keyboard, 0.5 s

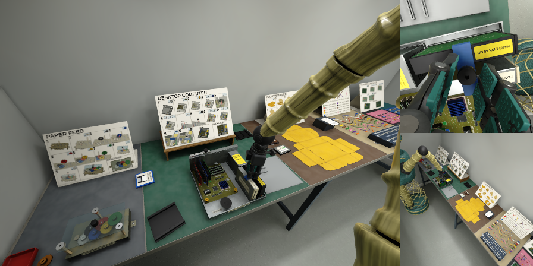R 263 588 493, 0 100 0, -16 0 -99, 32. Base. Head -10 35. Camera 726, 0 57 82, 100 0 0

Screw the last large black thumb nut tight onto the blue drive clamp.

> d1 w1 q63
